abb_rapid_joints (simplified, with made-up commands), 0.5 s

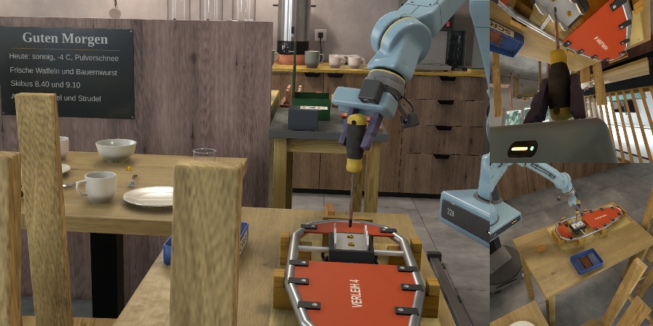R joints -32 29 1 90 -7 33 -13, 594 342 231, 43 30 -85, -59 81 -2, 31. Torso joints 485. Base. Camera 1077 1418 445, -25 -95 -21, -97 25 2
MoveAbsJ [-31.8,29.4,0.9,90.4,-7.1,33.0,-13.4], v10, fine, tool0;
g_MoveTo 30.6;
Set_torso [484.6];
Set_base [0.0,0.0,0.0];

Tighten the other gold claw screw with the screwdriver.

MoveAbsJ [-9.4,37.3,29.4,79.8,-7.9,52.0,-66.0], v300, fine, tool0;
g_MoveTo 0.0;
Set_base [-0.1,-0.1,0.0];
